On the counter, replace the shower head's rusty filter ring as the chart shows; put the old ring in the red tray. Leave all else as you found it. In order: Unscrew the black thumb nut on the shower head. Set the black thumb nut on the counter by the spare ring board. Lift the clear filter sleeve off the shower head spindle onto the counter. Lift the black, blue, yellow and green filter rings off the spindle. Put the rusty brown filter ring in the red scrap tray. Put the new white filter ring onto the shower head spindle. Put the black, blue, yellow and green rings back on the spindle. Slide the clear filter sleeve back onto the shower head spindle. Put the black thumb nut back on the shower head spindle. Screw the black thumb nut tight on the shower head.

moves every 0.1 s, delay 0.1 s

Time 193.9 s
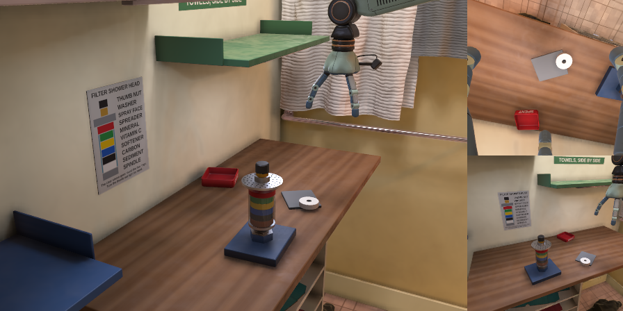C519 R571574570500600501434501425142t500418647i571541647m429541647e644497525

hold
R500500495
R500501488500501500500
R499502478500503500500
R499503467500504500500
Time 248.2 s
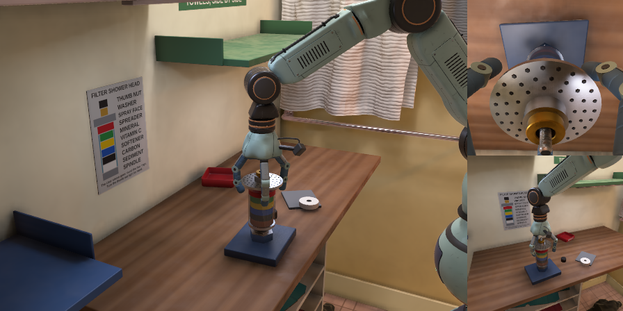C519 R514610506500600500417500444087t500443646i541524646m457525647e591509512

R500509500t500509500i497498500m504498500
R500508500t500509500i498499500m504498500
R500504500t500499500m503498500
R500501500t500503500i492496499m508495499
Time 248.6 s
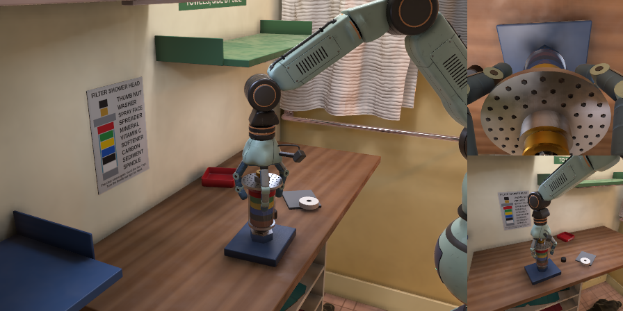C519 R514613506500600500417500444075t500452646i538522646m461522647e590510512

Rt500504500i499500500m501499500
Rt500506499i495497499m505497499
Rt500505500i498499500m502499500
R498500499t500505500
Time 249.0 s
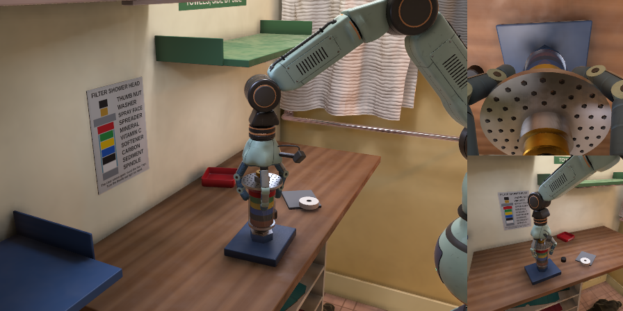C519 R514613506500600500417500444065t500457646i534520646m466520646e590510512

R496500498t500504501i501500501
Rt500500501i499500500
Rt500504499i494496499m506496499
Rt500510498i487492497m513493497
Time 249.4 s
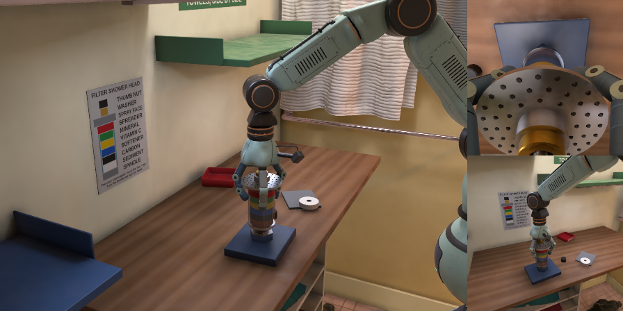C519 R513613505500600500417500444062t500459647i533519646m468519646e589510512

Rt500514497i483490495m517491495
Rt500513497
Rt500512497i486492496m513492496
R499499500t500508498i490494497m509494497
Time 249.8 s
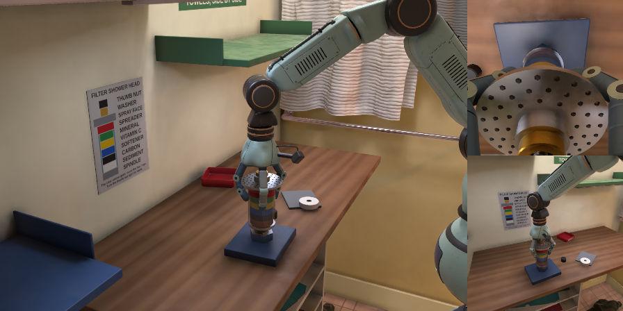C519 R513613505500600500417500444058t500460646i531518646m469518646e589510512

R499493500t500507499i492495498m508495498
R500487500t500506499i493496498m507496498
R500482500t500507499i491495498
R500480500t500508498
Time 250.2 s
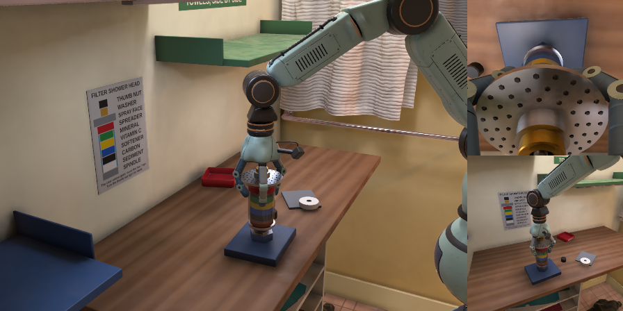C519 R513609505500600500417500444059t500460647i532518646m469518646e591509512

R500476500m509495497
R500474500
R499472500
R499469500
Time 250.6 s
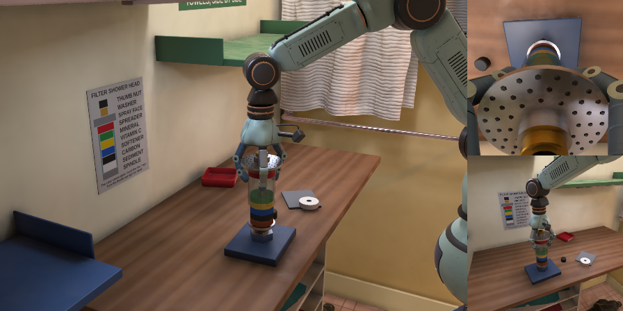C519 R513598505500600500417500444059t500460646i532518646m469518646e594507512

R500465500
R500462499
R500460499
R500460500
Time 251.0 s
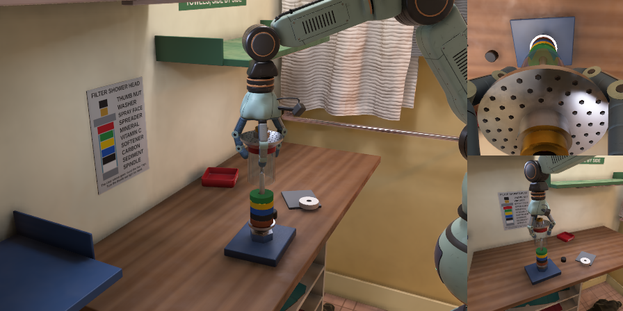C519 R513582505500600500417500444059t500460646i532518646m469518646e598504512

R500468500500501500500i490494497m509494498
R500478500500502500500
R497488496500503500500
R494498490500504500500
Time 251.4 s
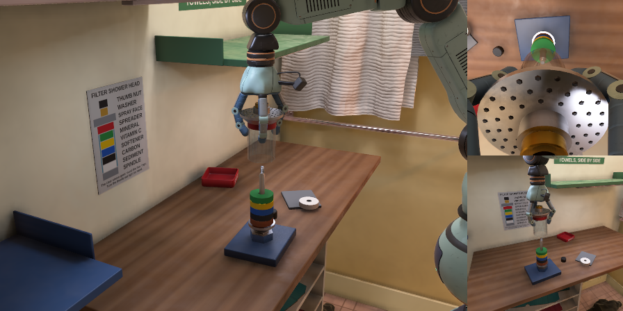C519 R513572504500600500415500447059t500460646i531518646m469518646e599504512

R490506482500505500500
R486512475500508500500
R483518468500510500500i492494497m508495497
R481524465500512500500
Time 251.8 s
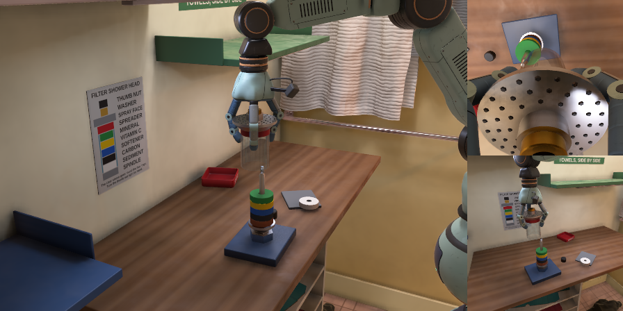C519 R507577494500600500410500456059t500460646i531518646m469518646e592508508

R481530466500512500500
R483535470499512500500i490494497m510494497
R486539474499513500500t500510498i488493496m512493496
R489541478499513500500t500511498i487492496m512492496
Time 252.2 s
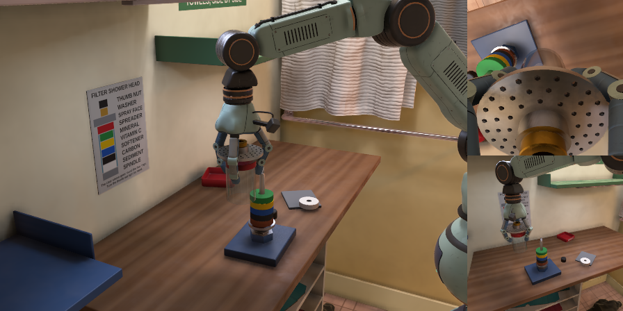C519 R500589482501600500404501472059t500460646i531518646m469518646e585514503

R491545481500513500500
R492545485500512501500t500510498i488492496
R494546489500512501500t500509498i489493497m511493497
R496543492499511500500
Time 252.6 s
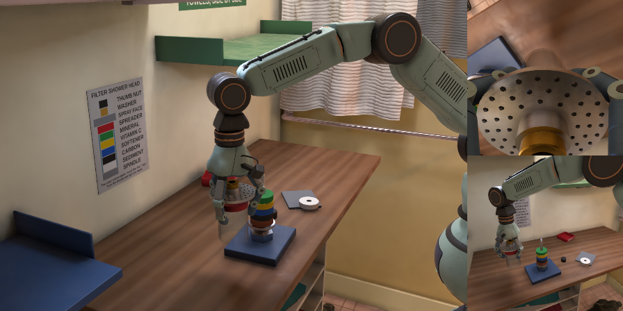C519 R496612474500600500400500493059t500460646i531518646m469517646e576525497

R498535496499508500500i490493497m510494497
R499526499500506501500t500508498
R500518500
R501514500500501500500
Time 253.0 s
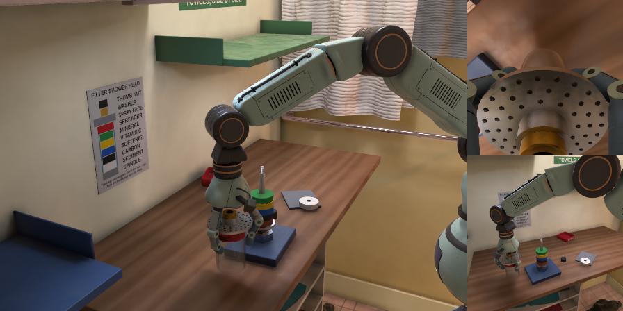C519 R495624472500600499400500502059t500460646i531518646m469517646e572529496

R500507500
Rt500510498i488492496m512493496
R500499500
hold
R501500500
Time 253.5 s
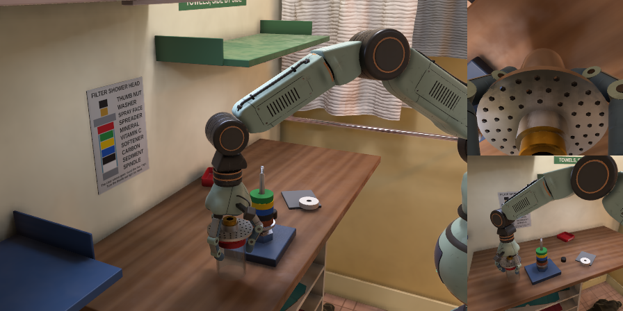C519 R495626472500600499400500503059t500460646i531518646m469517646e572530496

R502504500
R502508500
R501509500
R501507500
